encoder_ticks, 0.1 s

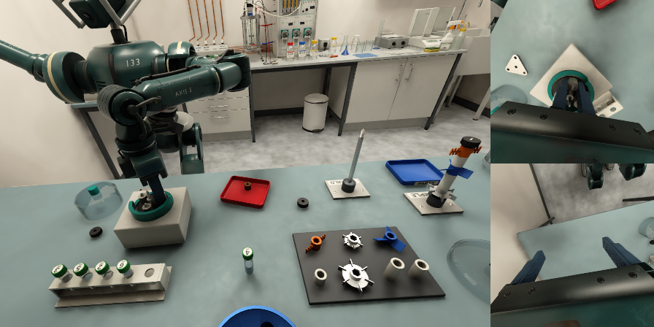R joints -3 124 27 101 -51 102 -155, 350 -373 1083, 0 0 -100, 0 100 0, 110. L joints 98 36 -94 79 96 -92 -15, 543 210 874, -1 1 -100, 84 54 0, 18. Torso joints 261. Base. Camera 916 417 1203, -82 -2 -57, 3 100 -7
2009,3461,2355,3197,1465,3208,280,110,3161,2461,978,2945,3142,997,1876,18,261,0,0,2048

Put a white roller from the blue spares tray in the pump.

2009,3461,2355,3197,1465,3208,281,110,3160,2462,980,2943,3145,997,1873,33,261,0,0,2048
